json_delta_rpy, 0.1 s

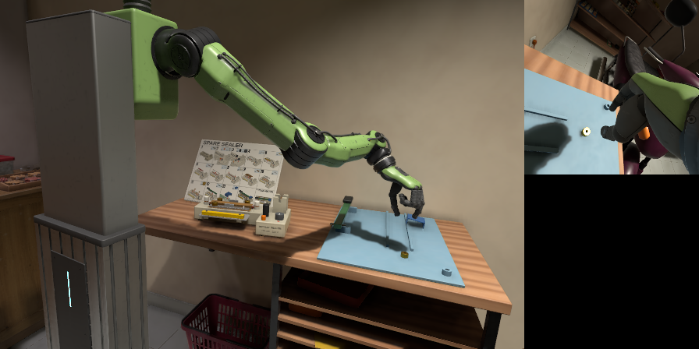R 433 -641 959, -7 -8 -99, -16 -98 9, 18, tips 15 24 124, 15 71 125, 6 43 74, -10 41 66. Base. Camera -553 -707 1235, 86 47 -20, 49 -87 4

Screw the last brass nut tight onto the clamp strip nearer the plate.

{"arm": {"position": {"x": 0.2, "y": 0.8, "z": 0.3}}, "base": {"forward": 1.8, "left": 0.0, "turn_left": -0.2}}
